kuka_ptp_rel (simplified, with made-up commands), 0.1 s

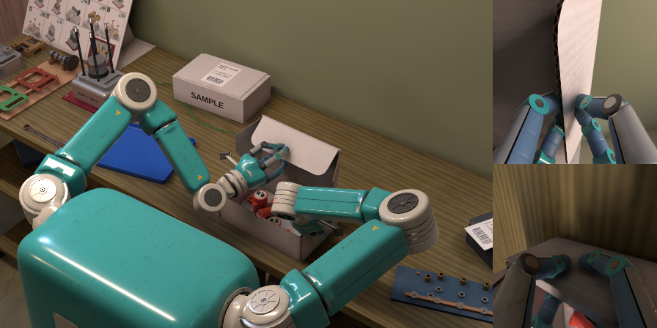R joints 102 49 -95 122 57 -76 -27, 489 -134 58, 59 -5 -81, -50 76 -41, 13, tips 0 -14 122, 14 0 123, 0 12 123, -13 0 123. L joints 108 31 -110 118 -11 -93 -9, 530 -4 202, 93 -32 18, 10 69 72, 7, tips 0 9 123, 11 0 123, 0 -11 125, -8 0 124. Torso joints 328. Base. Camera -624 -695 1296, 63 43 -64, 56 -83 -1

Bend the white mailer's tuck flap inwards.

R: PTP_REL {A1 0.02, A2 -0.01, A3 0.01, A4 0.06, A5 -0.01, A6 -0.05, A7 0.06}
R: GRIP(16.6)
R: SET_thumb({thumb_x 0.0, thumb_y -1.6, thumb_z 0.3})
R: SET_index({index_x 1.5, index_y 0.0, index_z 0.2})
R: SET_middle({middle_x 0.0, middle_y 1.5, middle_z 0.2})
R: SET_ring({ring_x -1.6, ring_y 0.0, ring_z 0.3})
L: PTP_REL {A1 1.32, A2 1.69, A3 2.19, A4 1.85, A5 4.89, A6 2.33, A7 -1.05}
L: GRIP(10.3)
L: SET_thumb({thumb_x 0.0, thumb_y 1.3, thumb_z 0.1})
L: SET_index({index_x 1.4, index_y 0.0, index_z 0.2})
L: SET_middle({middle_x 0.0, middle_y -1.6, middle_z 0.3})
L: SET_ring({ring_x -1.5, ring_y 0.0, ring_z 0.2})
